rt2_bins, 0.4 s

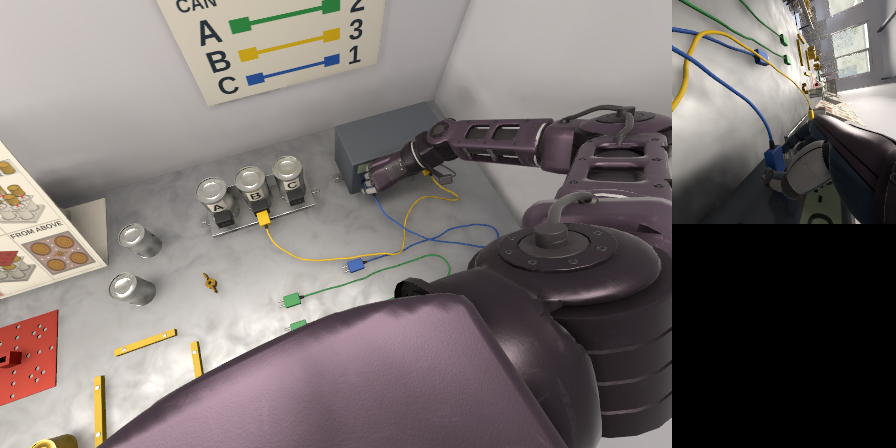R 424 -277 58, 50 13 -86, -22 98 3, 16, tips 21 23 103, 13 66 106, 6 37 53, -9 36 47, -18 35 43. Base. Head -26 65. Camera 106 -30 675, 38 -18 -91, -43 -90 0

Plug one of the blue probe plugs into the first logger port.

0 130 130 127 127 127 107 171 125 127 128 128 125 128 127 128 133 128 128 131 128 128 130 128 128 128 128 128
